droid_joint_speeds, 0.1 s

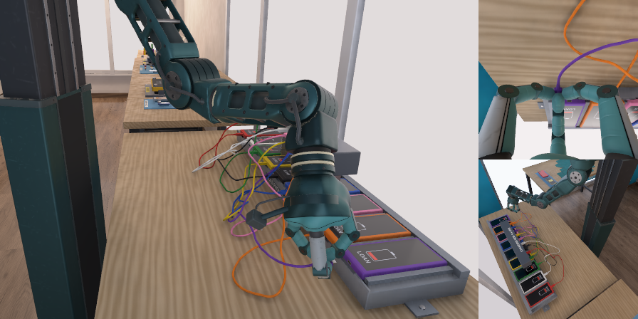R joints 39 37 62 -24 -73 -110, 516 -359 66, 26 9 -96, 18 97 14, 6, tips 0 -15 137, 13 8 137, 3 -1 130. Torso joints 730. Base. Camera 404 -835 412, -6 93 -36, 100 8 4

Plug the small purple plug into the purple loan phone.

[0.00, 0.00, 0.00, 0.00, 0.00, 0.00, 1.00, 0.000, 0.000, 0.000, 0.000, 0.000, 0.000, 0.000, 0.000, 0.000, -0.087, 0.000, 0.000, 0.00]
